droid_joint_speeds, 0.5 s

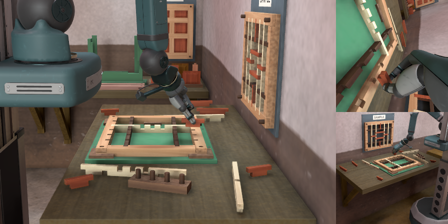R joints -49 44 132 -44 -46, 383 352 84, 54 -4 -84, 10 100 1, 1, tips 16 36 124, 16 58 125, 6 45 62. Torso joints 717. Base. Camera 312 -989 413, 0 97 -22, 100 0 1

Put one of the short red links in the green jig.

[-0.19, 0.06, -0.23, 0.25, 0.24, 1.00, 0.000, 0.000, 0.000, 0.000, 0.000, 0.000, 0.000, 0.000, 0.000, 0.000, 0.000, 0.000, 0.000]
